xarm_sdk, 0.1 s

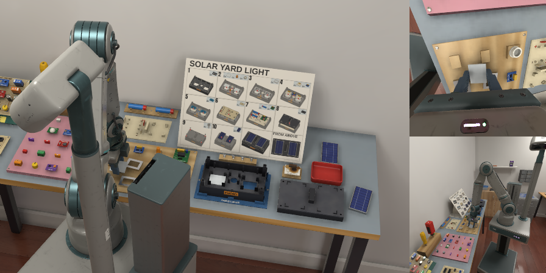R 204 -310 32, 5 -19 -98, 27 -94 19, 39. Base. Camera -643 791 1453, 32 -65 -69, -88 -47 3
arm.set_servo_cartesian([203.7, -309.7, 32.3, 168.9, 0.1, 15.8])
arm.set_gripper_position(303)
base.move(0.0, 0.0, 0.0)

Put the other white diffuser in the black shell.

arm.set_servo_cartesian([198.9, -302.1, 71.2, 168.8, 0.1, 15.8])
arm.set_gripper_position(263)
